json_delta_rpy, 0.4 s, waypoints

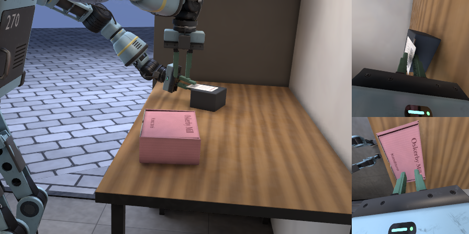R 582 -76 230, -1 0 -100, 100 1 -1, 22. L 642 398 76, 86 -47 -18, -15 8 -98, 15. Base. Camera 548 -1223 480, 2 95 -32, 100 0 5

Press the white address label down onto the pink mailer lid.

{"right": {"position": {"x": 0.0, "y": 0.0, "z": -0.2}}, "left": {"position": {"x": -5.9, "y": 3.2, "z": 1.7}, "rotation": {"roll": 0.2, "pitch": 0.2, "yaw": 0.0}}}
